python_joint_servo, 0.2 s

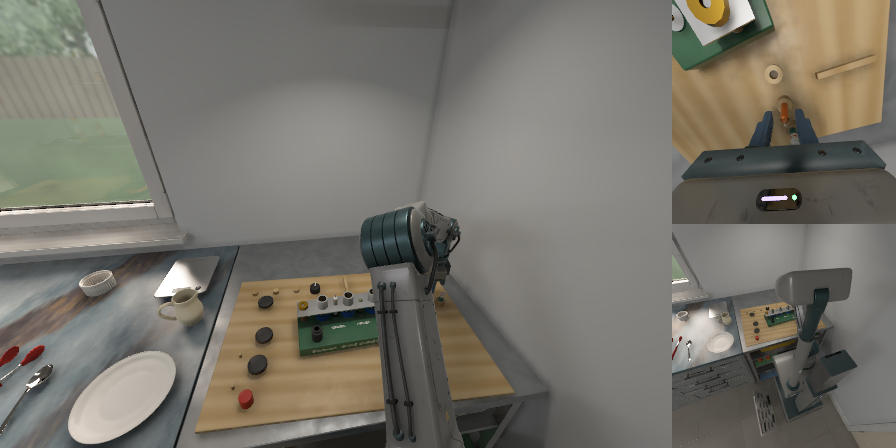R joints -5 39 -45 90 31 63 57, 560 -232 976, 0 0 -100, 97 -26 0, 32. Torso joints 500. Base. Camera 14 137 1539, 87 -13 -48, -14 -99 0
arm.servo_j([-0.092, 0.689, -0.794, 1.570, 0.534, 1.105, 0.999])
arm.gripper.move(0.032)
torso.move(0.500)
base.move(0.000, 0.000, 0.000)

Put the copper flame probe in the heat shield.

arm.servo_j([-0.090, 0.695, -0.788, 1.578, 0.540, 1.090, 0.994])
